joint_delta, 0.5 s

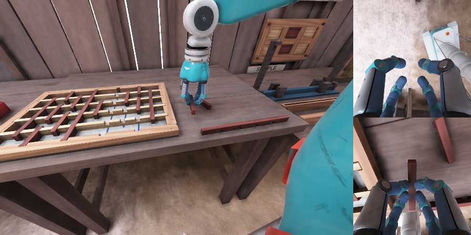R joints 50 76 -68 117 76 -74 -129, 375 -350 62, 1 0 -100, -100 -5 -1, 14, tips 0 -13 122, 14 0 122, 0 14 123, -14 0 122. L joints 81 79 -73 120 -80 85 -7, 388 302 226, -1 0 -100, 41 -91 0, 31, tips 0 22 123, 22 0 123, 0 -22 123, -22 0 123. Torso joints 491. Base. Head -43 38. Camera 139 -59 278, 58 -54 -61, -68 -73 0

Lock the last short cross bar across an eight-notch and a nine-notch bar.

R588353500405513423500486t500522485i468500474m500467472r533500473 L500500500500500500500501t500501499i500500500m500500500r500500500 B500500500
